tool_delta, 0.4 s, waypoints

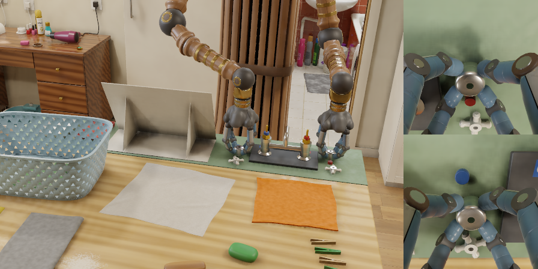R 166 872 1662, 0 100 0, 54 0 -84, 34, tips 0 -26 178, 27 0 178, 0 28 178, -27 0 178. L 518 873 1645, 0 100 0, 84 0 54, 34, tips 0 25 178, 27 0 178, 0 -28 179, -27 -1 178. Base. Camera 899, 1 44 90, 100 -2 0

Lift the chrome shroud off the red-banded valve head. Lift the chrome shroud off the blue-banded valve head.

R500500500500500502506t500497500i503500500m500503500r496500500 L500500501500500499506t500504500i504500500m500496500r497500500 B500500500
